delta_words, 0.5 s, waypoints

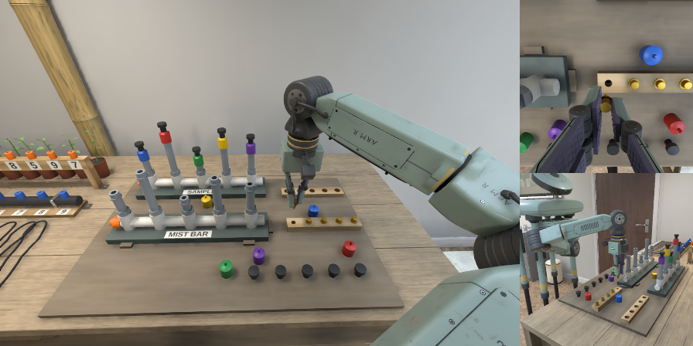R 90 362 405, 0 100 0, 100 0 2, 10. Base. Head 0 35. Camera 489, 0 58 81, 100 0 0

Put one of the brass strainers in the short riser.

R left 87 up 115 near 2 tipaway 0 close 2 B500500500 E501499
